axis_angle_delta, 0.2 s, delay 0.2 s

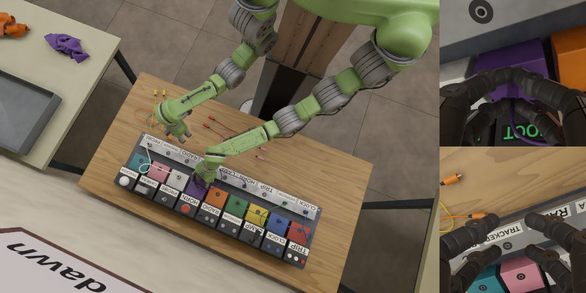R 420 -355 164, 0 0 -100, 34 94 0, 23, tips 18 -20 147, 18 20 147, -18 20 146, -18 -20 147. L 571 -194 78, 39 -14 -91, 34 94 0, 0, tips 18 4 145, 18 -5 145, -18 -9 147, -18 9 147. Base. Camera 654 -60 1237, -23 -10 -97, -40 92 0

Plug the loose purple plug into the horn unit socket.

right position: 0.0 0.0 0.0; rotation: -0.98 -0.20 -0.08 0.1; thumb: 0.0 0.0 0.0; index: 0.0 0.0 0.0; middle: 0.0 0.0 0.0; ring: 0.0 0.0 0.0
left position: -0.2 0.1 -0.1; rotation: 0.31 0.94 -0.16 0.8; thumb: 0.0 -2.0 -1.3; index: 0.0 3.0 -2.0; middle: 0.0 3.4 -2.3; ring: 0.0 -3.5 -2.3
base: 0.0 0.0 0.0
